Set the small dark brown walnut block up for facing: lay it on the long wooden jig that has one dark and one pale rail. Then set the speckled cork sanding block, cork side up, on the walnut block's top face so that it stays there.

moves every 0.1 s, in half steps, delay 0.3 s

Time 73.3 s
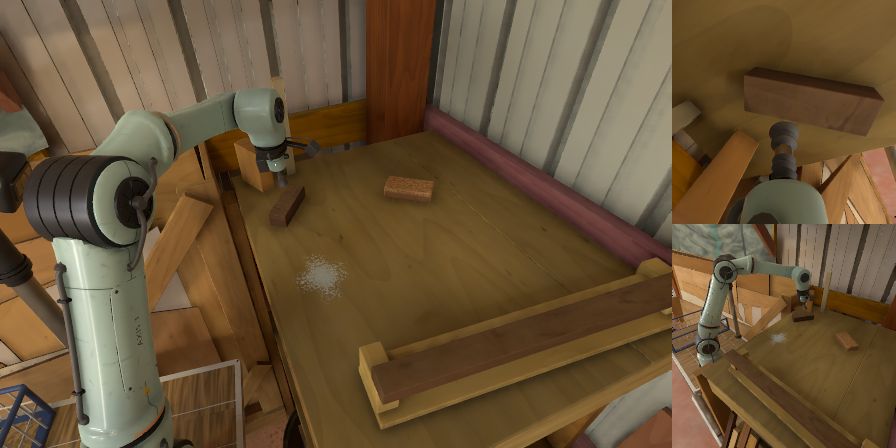C540 R458621435506598520509519402040e424561336

R503514490486500503500
R503522488481500505500
R505526484480500507460
R504528486483500506500
R503524488486500503500
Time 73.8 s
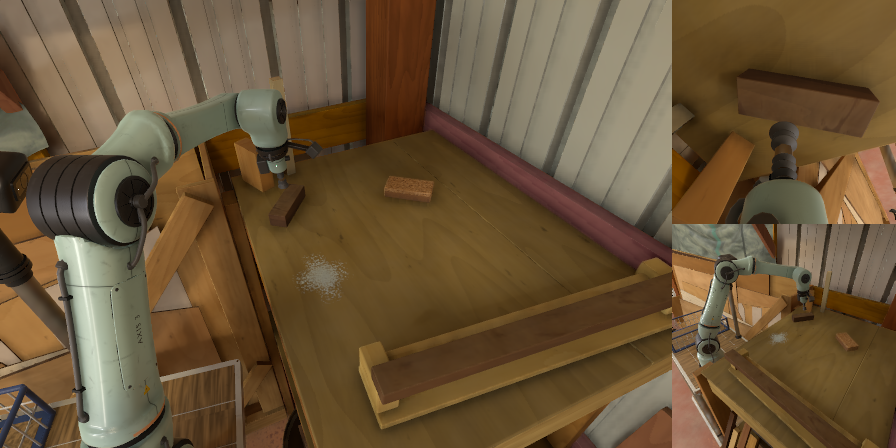C540 R458622434504599515509515401040e424562339

R501518491492500502500
R499512497
R498506499
hold
hold
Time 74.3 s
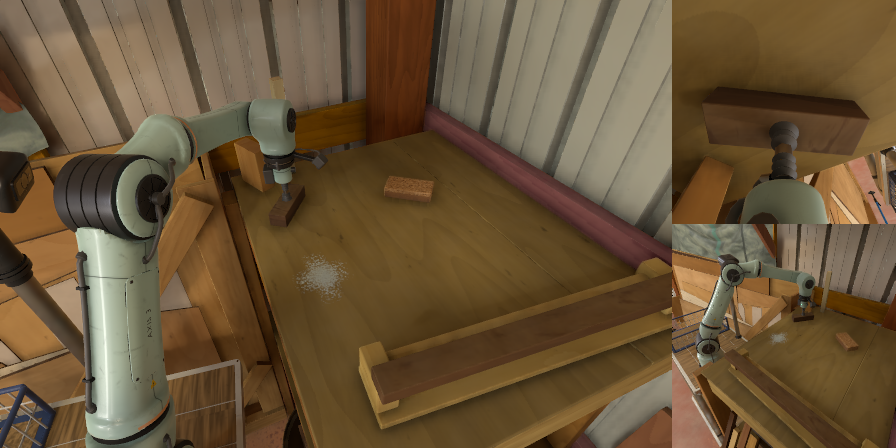C540 R460629431500600501508501400000e426565344

R502488497
R509468489501502498500
R525448470509508496500
R542438453517512494500
R556442438524516491500
